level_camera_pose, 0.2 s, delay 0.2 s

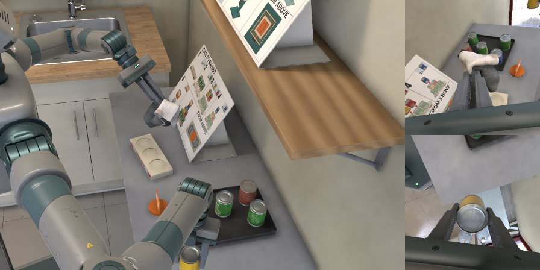R 28 1054 709, 0 100 0, 98 0 -22, 57. L -79 937 1236, 65 63 -42, -64 17 -75, 10. Base. Camera 1225, 4 65 76, 100 -6 0
R507764427500600500598500478057 L480734559565563458436517425010 B500500500

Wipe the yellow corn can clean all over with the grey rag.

R502768433500600500598500481047 L480734559565563458435517426006
